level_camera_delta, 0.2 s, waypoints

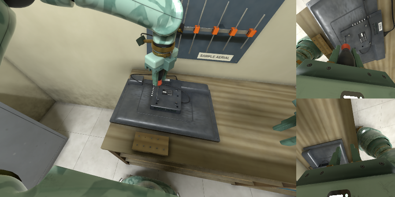R 370 294 99, -1 100 0, -20 0 -98, 30. L 45 303 326, 0 100 1, 75 -1 66, 35. Base. Head 11 53. Camera 1262, 0 80 60, 100 0 0

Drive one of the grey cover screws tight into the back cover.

R500500500 L500505500500561500465 B500500500
